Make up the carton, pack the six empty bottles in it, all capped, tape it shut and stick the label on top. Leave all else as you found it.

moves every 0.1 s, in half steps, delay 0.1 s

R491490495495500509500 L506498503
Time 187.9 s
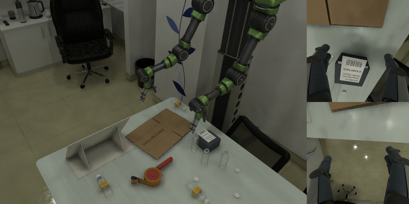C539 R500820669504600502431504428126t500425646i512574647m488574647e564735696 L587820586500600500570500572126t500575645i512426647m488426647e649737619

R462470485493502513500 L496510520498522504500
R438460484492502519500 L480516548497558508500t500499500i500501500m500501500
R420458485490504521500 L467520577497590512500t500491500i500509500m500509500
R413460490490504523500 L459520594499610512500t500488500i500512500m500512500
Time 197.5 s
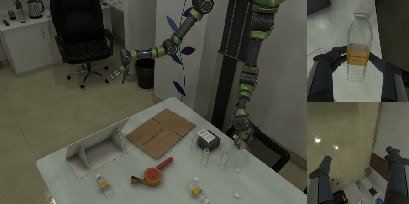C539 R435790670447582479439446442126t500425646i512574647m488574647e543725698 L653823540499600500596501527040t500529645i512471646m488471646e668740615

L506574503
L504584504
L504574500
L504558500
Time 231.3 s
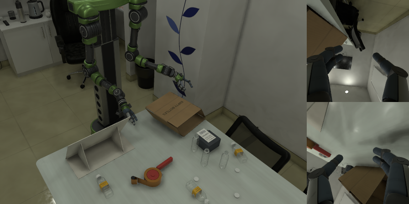C539 R472831603554575461503544590072t500454646i512544647m488544647e380782698 L582823699553535423583499556072t500546645i512456647m488456647e460783768

L528494437504552461500
L521492442504552459500
L513492449504552457500
L506490455502548458500
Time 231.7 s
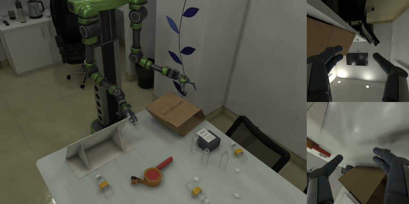C539 R472831603554575461503544590072t500454646i512544647m488544647e380782698 L585822690538528412592481534072t500546645i512456647m488456647e470784763

L503490466500544462500
L498488474499538466500
L496490482500530474500
L495492488498522480500
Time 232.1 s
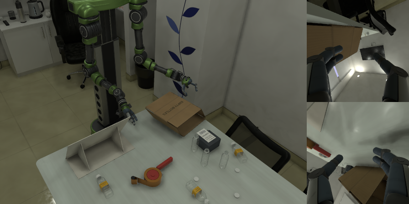C539 R473831603554575461503544590072t500454646i512544647m488544647e380782698 L585820685522522405592463513072t500546645i512456647m488456647e479784760

L495494494499514488500
hold
hold
hold
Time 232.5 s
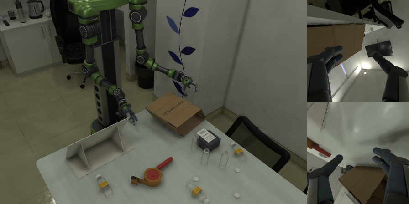C539 R472831603554575461503545590072t500454646i512544647m488544647e380782698 L584820684518521404590458507072t500546645i512456647m488456647e481784759

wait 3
L498498500
hold
hold
L504502476510518475500
L511506451521536448500
L518512430529552425500
L517516424532556417500
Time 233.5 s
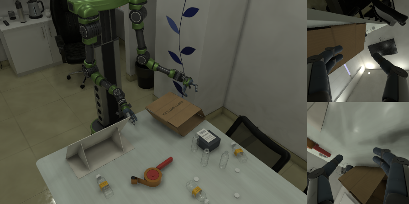C539 R472831603554575461503545590072t500454646i512544647m488544647e380782698 L585821680511525404583444495072t500546645i512456647m488456647e491782756

L513514420530558415500
L507506425527556419500
R496498502 L501500446519542442500
hold
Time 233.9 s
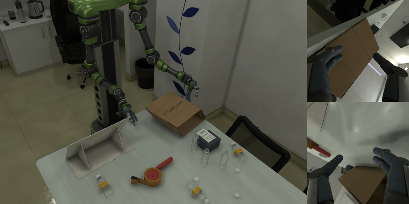C539 R473831603554575461503545590072t500454646i512544647m488544647e380782698 L587823666495540409539416461072t500546645i512456647m488456647e510776749

hold
L498498498
hold
hold
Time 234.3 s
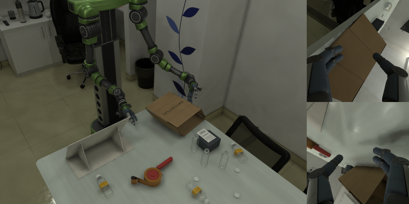C539 R472831603554575461503545589072t500454646i512544647m488544647e380782698 L587824665493542410533415458072t500546645i512456647m488456647e512774748

hold
R500500500500498500500
R506500497498494500500
R518502494496488498500
R533504491492480497500
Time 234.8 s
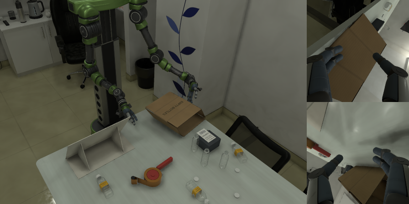C539 R473831603555574462500545589072t500454646i512544647m488544647e380782698 L587824665493542410533415458072t500546645i512456647m488456647e512774748

R547504488489472493500
R559504484485464489500
R565502484483456488500
R569500486479452486500
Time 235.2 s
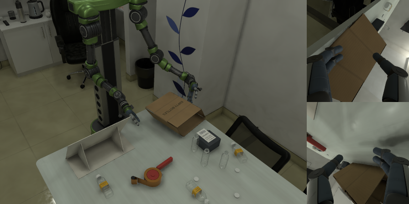C539 R481832601563570467489551585072t500454646i512544647m488544647e385783694 L587824665493542410533415458072t500546645i512456647m488456647e512774748

R567496490476450484500
R562492492476450482500
R552488497476450480500
R542484498476454480500
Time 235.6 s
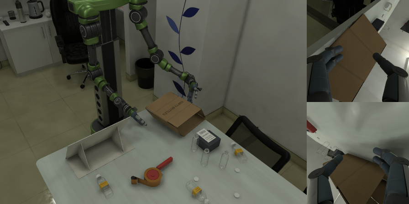C539 R494831599578559479470564571072t500454646i512544647m488544647e392784687 L587824665493542410533415458072t500546645i512456647m488456647e512774748

R530484503478458482500
R522484504482466484500
R513486505487474487500
R508488503491482489500
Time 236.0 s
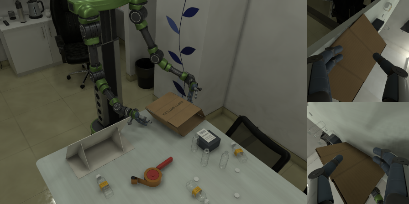C539 R498829599585551489464573557072t500454646i512544647m488544647e397784681 L587824665493542410533415458072t500546645i512456647m488456647e512774748

hold
hold
hold
hold
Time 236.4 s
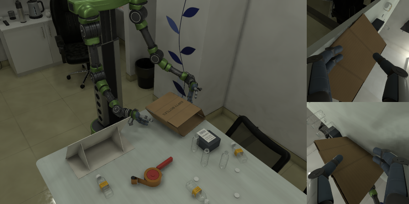C539 R499828600588547493463576553072t500454646i512544647m488544647e398784680 L587824665493542410533415458072t500546645i512456647m488456647e512775748

R517484506483466492500
R531472511472438484500
R529470509472438484500
R515482507483460490500
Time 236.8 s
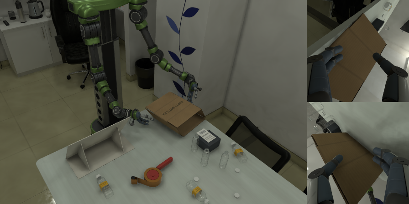C539 R503824601590542508458584535072t500454646i512544647m488544647e403782670 L587824665493542410533415458072t500546645i512456647m488456647e512774748

hold
R498496504
hold
hold
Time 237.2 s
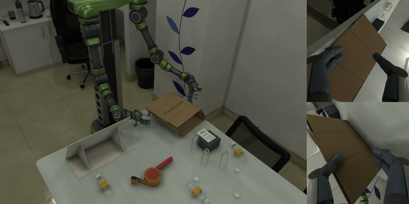C539 R503824602590541514457586529072t500454646i512544647m488544647e404782667 L587824665493542410533415458072t500546645i512456647m488456647e512775748

R507498509 L523496510
R516498519 L542492518
R527498532 L548492524
R534498539 L534494523
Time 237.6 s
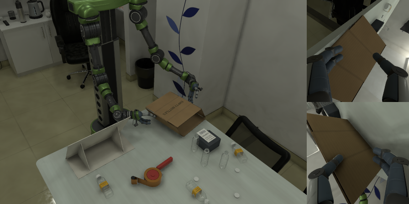C539 R505824603590541514457585529072t500454646i512544647m488544647e404782668 L591823666493542410533415458072t500546645i512456647m488456647e518772748

R532498539 L518496516
R527498532
R523498510
R525498486t500500499
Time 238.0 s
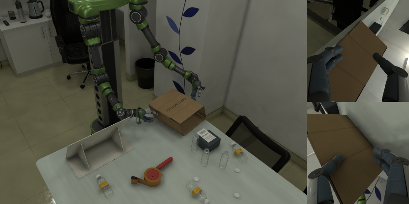C539 R511824609590541514457586529072t500454646i512544647m488544647e405782670 L594823669493542410533415458072t500546645i512456647m488456647e520770748

R538498458
R553498441
R566494434
R569490439t500500501
